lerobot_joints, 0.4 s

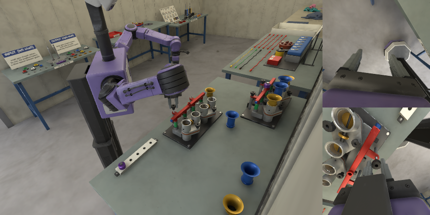R joints 118 33 63 128 -54 -80 -155, 347 -73 165, -1 0 -100, -100 9 1, 27. L joints 140 67 30 107 78 88 -13, 467 380 169, 0 0 -100, -27 -96 0, 78. Torso joints 812. Base. Camera 211 -919 781, 6 81 -59, 98 -15 -10
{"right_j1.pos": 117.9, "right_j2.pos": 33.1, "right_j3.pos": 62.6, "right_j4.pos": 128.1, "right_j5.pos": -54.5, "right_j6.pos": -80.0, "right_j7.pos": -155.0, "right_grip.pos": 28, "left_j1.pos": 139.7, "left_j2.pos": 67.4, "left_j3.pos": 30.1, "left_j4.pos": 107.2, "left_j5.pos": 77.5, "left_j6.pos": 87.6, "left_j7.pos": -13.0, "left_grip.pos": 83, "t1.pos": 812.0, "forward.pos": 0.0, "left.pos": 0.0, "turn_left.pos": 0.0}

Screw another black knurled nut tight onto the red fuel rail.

{"right_j1.pos": 117.3, "right_j2.pos": 32.7, "right_j3.pos": 62.2, "right_j4.pos": 127.9, "right_j5.pos": -55.5, "right_j6.pos": -79.4, "right_j7.pos": -154.9, "right_grip.pos": 0, "left_j1.pos": 139.7, "left_j2.pos": 67.5, "left_j3.pos": 30.1, "left_j4.pos": 107.2, "left_j5.pos": 77.5, "left_j6.pos": 87.6, "left_j7.pos": -13.0, "left_grip.pos": 83, "t1.pos": 812.0, "forward.pos": 0.0, "left.pos": 0.0, "turn_left.pos": 0.0}
